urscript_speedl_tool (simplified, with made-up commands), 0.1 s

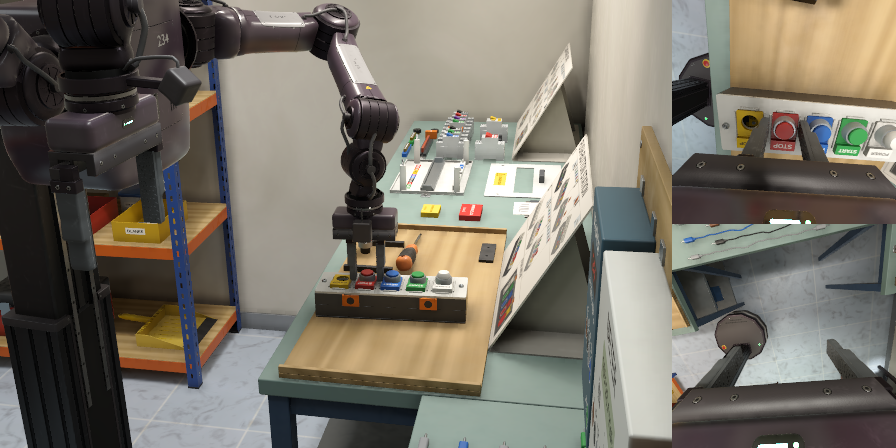R -215 284 751, 0 100 0, -33 0 -94, 110. L 30 635 1420, 0 100 0, 98 0 -18, 37. Base. Camera 711, -1 35 94, 100 4 0

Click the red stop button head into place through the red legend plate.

right: speedl(in_tool([0.003, -0.001, 0.001, 0.00, 0.00, 0.00]), a=5)
right: rq_move(0)
left: speedl(in_tool([0.001, 0.002, -0.030, 0.00, 0.00, 0.00]), a=5)
left: rq_move(157)
set_base([0.000, 0.000, 0.00])
